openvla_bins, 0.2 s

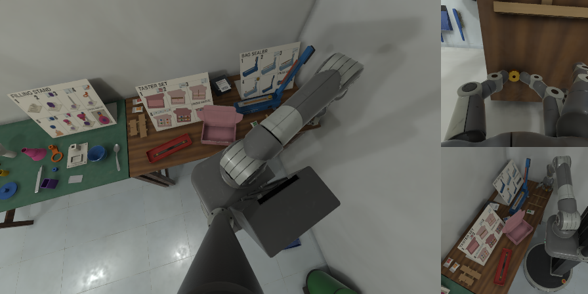R 596 -192 1018, 0 36 93, -27 -90 35, 20, tips 0 -23 175, 30 113 166, 0 20 177, -30 111 168. Camera 912, 0 -36 -93

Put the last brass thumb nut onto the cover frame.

128 126 122 128 128 128 8 128 128 128 128 124 130 128 128 128 128 125 130
